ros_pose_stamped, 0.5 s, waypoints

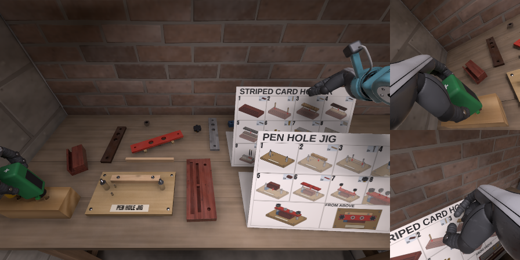R 561 -331 1174, 54 45 -71, 64 -77 0, 7, tips 17 31 107, 18 63 108, 6 43 74. L 350 439 1055, 8 -8 -99, -92 -40 -4, 54, tips 11 -12 124, 18 -80 125, 5 -81 125. Base. Head 0 45. Camera 125 0 1443, 71 0 -70, 0 -100 0
right_pose: {position: {x: 0.5614, y: -0.3308, z: 1.1739}, orientation: {x: -0.869, y: -0.316, z: -0.358, w: 0.131}}
right_gripper: {position: 0.0074}
right_thumb: {thumb_x: 0.0174, thumb_y: 0.0308, thumb_z: 0.1068}
right_index: {index_x: 0.0177, index_y: 0.0629, index_z: 0.1078}
right_middle: {middle_x: 0.0064, middle_y: 0.0434, middle_z: 0.0738}
left_pose: {position: {x: 0.3503, y: 0.4392, z: 1.0549}, orientation: {x: 0.834, y: -0.549, z: 0.056, w: 0.010}}
left_gripper: {position: 0.0539}
left_thumb: {thumb_x: 0.0111, thumb_y: -0.0117, thumb_z: 0.1237}
left_index: {index_x: 0.0184, index_y: -0.0805, index_z: 0.1250}
left_middle: {middle_x: 0.0049, middle_y: -0.0807, middle_z: 0.1249}
base: {forward: 0.0000, left: 0.0000, turn_left: 0.000}
head: {pan: 0.002, tilt: 0.781}

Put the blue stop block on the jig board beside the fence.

right_thumb: {thumb_x: 0.0173, thumb_y: 0.0305, thumb_z: 0.1067}
right_index: {index_x: 0.0181, index_y: 0.0627, index_z: 0.1083}
right_middle: {middle_x: 0.0064, middle_y: 0.0436, middle_z: 0.0741}
left_pose: {position: {x: 0.3503, y: 0.4392, z: 1.0560}, orientation: {x: 0.834, y: -0.549, z: 0.057, w: 0.010}}
left_gripper: {position: 0.0555}
left_thumb: {thumb_x: 0.0152, thumb_y: -0.0113, thumb_z: 0.1242}
left_index: {index_x: 0.0204, index_y: -0.0825, index_z: 0.1250}
left_middle: {middle_x: 0.0044, middle_y: -0.0819, middle_z: 0.1249}
